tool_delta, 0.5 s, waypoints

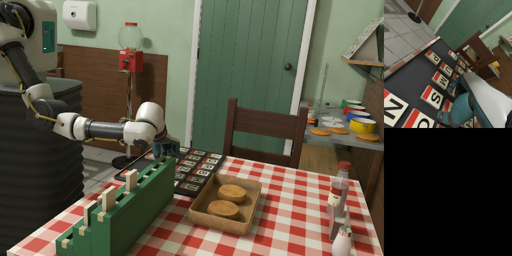R -62 456 1053, 12 99 -2, 32 -2 95, 31, tips 15 15 125, 15 79 126, 7 43 74, -10 40 66, -21 39 60. Base. Camera 498, 2 29 96, 100 -7 0

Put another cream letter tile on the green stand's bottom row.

R502501510500500500501t500500500i500501499m500500500r500500500l499501499 B500500500
